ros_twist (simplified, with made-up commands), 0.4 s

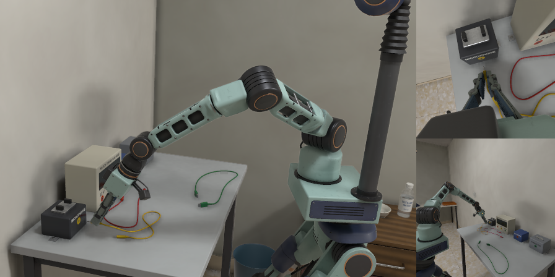R 703 131 60, 48 -12 -87, -25 -97 -1, 8. Base. Camera 451 1368 727, -4 -95 -31, -100 3 6

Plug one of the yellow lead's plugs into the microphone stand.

twist: {linear: {x: 0.012, y: -0.005, z: -0.003}, angular: {x: 0.00, y: 0.00, z: 0.00}}
gripper: {position: 0.000}
cmd_vel: {linear: {x: 0.000, y: 0.000}, angular: {z: 0.000}}
